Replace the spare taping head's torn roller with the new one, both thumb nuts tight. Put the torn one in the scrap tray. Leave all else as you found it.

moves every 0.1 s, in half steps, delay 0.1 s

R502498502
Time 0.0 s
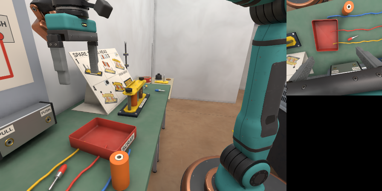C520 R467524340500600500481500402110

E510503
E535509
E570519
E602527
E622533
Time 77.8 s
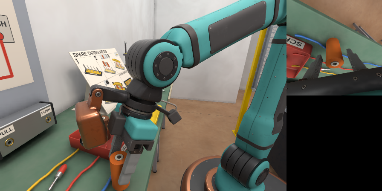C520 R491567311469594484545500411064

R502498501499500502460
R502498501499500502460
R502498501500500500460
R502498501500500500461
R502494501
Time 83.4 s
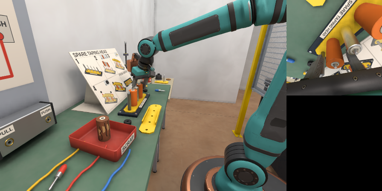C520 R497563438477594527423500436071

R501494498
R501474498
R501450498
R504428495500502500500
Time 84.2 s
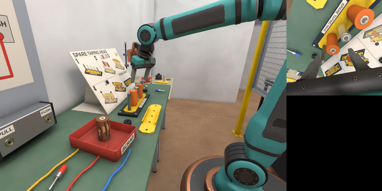C520 R499548433482595526418500443071

R543498382480556491500
R547522374476564490500
R546534373473568491500
R543550377472568494500
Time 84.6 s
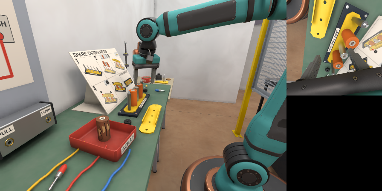C520 R507550412494598519403499475071

R540562384472566495500
R535574398474558498500
R530582415478550499500
R520576443484538501500
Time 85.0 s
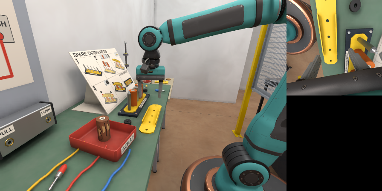C520 R512560396500600507400499508071

R510562467488524501500
R506536487
R503516495496504501500
hold
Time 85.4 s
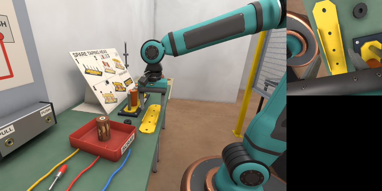C520 R514570390500600500402500522071

hold
hold
R502516500
R500532502
R500542502
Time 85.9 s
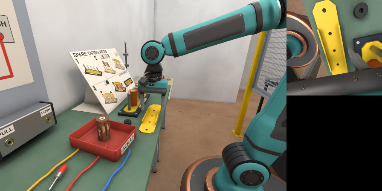C520 R514572390500600500402500522071

R500536500
R502522500
R502510500
hold
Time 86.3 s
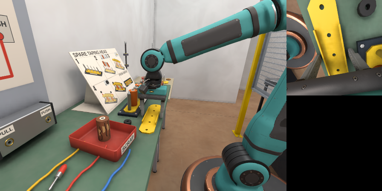C520 R514578390500600500402500522071

hold
hold
R502498500500502500460
R502498500500502500460
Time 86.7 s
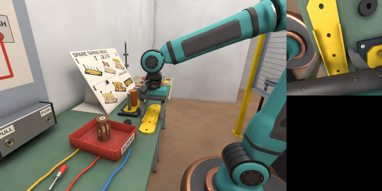C520 R514578390500600500403500522057

R502498500500500500460
R502498500500500500490
R502486500500500500490
R502464500500500500490
R497434505
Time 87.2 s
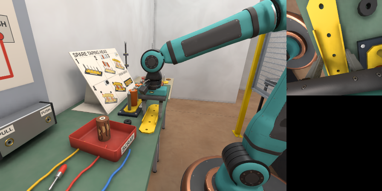C520 R514576390500600500403500523055

R492406516
R481394535
R471392554
R463404570
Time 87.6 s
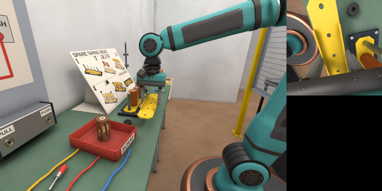C520 R511560395500600500403500523055

R456416584
R452430593
R447444600
R449464598
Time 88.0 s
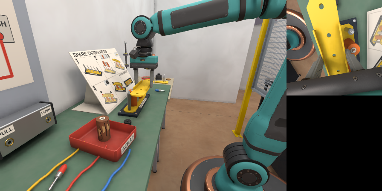C520 R503547410500600499403500523055

R451488591
R465510570
R479528542
R492528518
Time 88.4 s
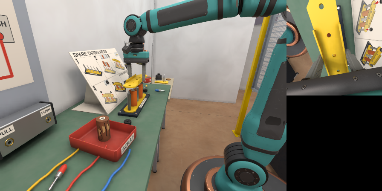C520 R495547424500600499403501523055

R499518504
hold
hold
hold
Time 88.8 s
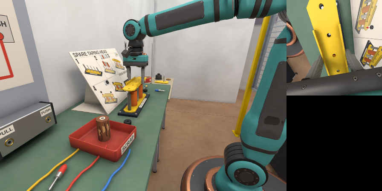C520 R495550425500600500403500523055

hold
hold
R501496498
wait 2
R501498498
R500502498
R500508498
R502516500
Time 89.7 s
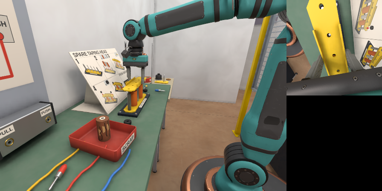C520 R495551424500600500403500523055

R502520500
R502520500
hold
R501504498
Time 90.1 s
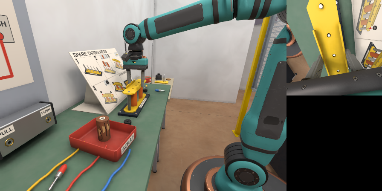C520 R495555424500600500403500523055

hold
hold
R501500498500500500516
hold
hold
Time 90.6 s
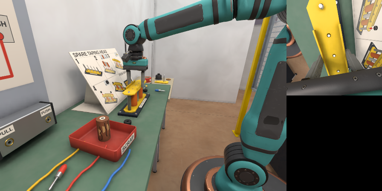C520 R495555424500600500403500523072

hold
R502484500
R502462500
R504432507
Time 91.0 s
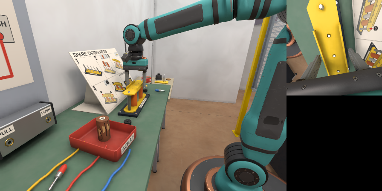C520 R495553424500600500403500523071

R506406519
R512402544
R519414574
R525444599500492500500
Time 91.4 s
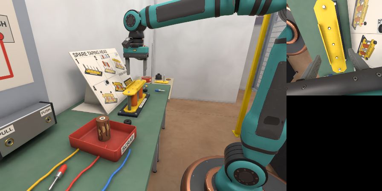C520 R496537431500600500403500523071

R529478614500480500500
R531510620502458500500
R530534618502432500500
R530554609502408500500
